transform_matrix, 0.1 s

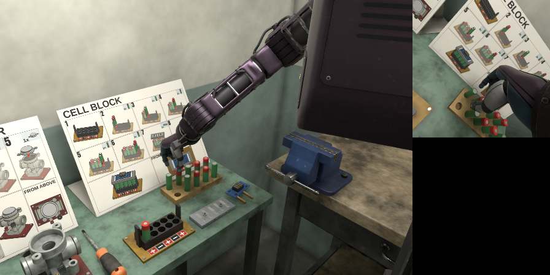R 468 -286 916, -1 -3 -100, 95 -31 0, 21, tips 12 16 105, 12 62 106, 5 37 62, -8 34 55, -18 33 50. Camera 79 393 1415, 35 -81 -47, -92 -40 2
matrix: 0.315 0.949 -0.008 0.468 0.949 -0.315 -0.033 -0.286 -0.034 0.002 -0.999 0.916; gripper: 0.021; thumb: 0.012 0.016 0.105; index: 0.012 0.062 0.106; middle: 0.005 0.037 0.062; ring: -0.008 0.034 0.055; little: -0.018 0.033 0.050

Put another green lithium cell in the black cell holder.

matrix: 0.339 0.941 -0.004 0.476 0.941 -0.339 -0.012 -0.327 -0.012 0.000 -1.000 0.908; gripper: 0.020; thumb: 0.012 0.016 0.104; little: -0.018 0.033 0.049
